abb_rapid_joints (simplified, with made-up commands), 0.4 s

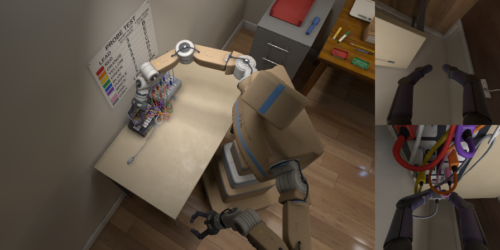R joints 93 39 -101 63 -46 20 -12, 598 -269 87, 39 47 -79, -71 70 6, 12, tips 0 -16 146, 0 13 146. L joints 130 67 -125 140 -56 -28 55, 427 319 165, 67 -12 -73, 17 98 -1, 20, tips 0 18 146, 0 -18 147. Torso joints 450. Base. Camera 454 423 1389, -9 -42 -90, -97 23 -2
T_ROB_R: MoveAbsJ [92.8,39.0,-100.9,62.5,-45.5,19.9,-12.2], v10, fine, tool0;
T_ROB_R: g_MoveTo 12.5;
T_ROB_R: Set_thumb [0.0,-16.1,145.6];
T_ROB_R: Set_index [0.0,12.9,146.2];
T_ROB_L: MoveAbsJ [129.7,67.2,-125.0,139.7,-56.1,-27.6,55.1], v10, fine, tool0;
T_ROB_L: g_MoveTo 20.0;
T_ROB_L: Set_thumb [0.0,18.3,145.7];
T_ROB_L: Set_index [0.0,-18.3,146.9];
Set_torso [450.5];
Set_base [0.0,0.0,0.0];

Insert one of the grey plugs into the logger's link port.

T_ROB_R: MoveAbsJ [92.2,38.4,-101.2,61.0,-44.9,20.5,-12.9], v20, fine, tool0;
T_ROB_R: g_MoveTo 0.0;
T_ROB_R: Set_thumb [0.0,-5.1,141.1];
T_ROB_R: Set_index [0.0,-4.2,138.9];
T_ROB_L: g_MoveTo 19.5;
T_ROB_L: Set_thumb [0.0,17.8,145.7];
T_ROB_L: Set_index [0.0,-18.2,146.9];
Set_base [0.0,-0.2,0.0];
